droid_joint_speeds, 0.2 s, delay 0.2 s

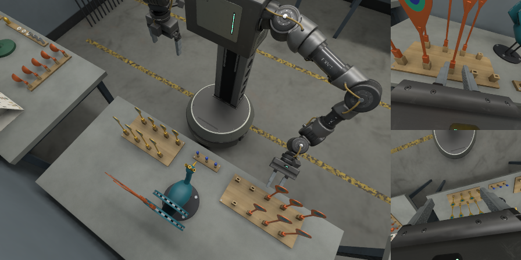R joints 138 13 -100 118 -67 42 -161, 380 -71 414, 0 0 -100, 0 100 0, 110. L joints 58 77 -121 99 44 -21 -98, 515 560 68, 93 4 -37, 4 -100 0, 30. Torso joints 693. Base. Camera 841 430 1031, -33 -28 -90, -59 81 -4

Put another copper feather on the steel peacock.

[0.00, 0.00, 0.00, 0.01, 0.00, 0.00, 0.01, 0.00, -0.01, -0.15, 0.06, -0.24, -0.10, 0.03, 0.14, 0.72, 0.000, 0.000, 0.000, 0.00]
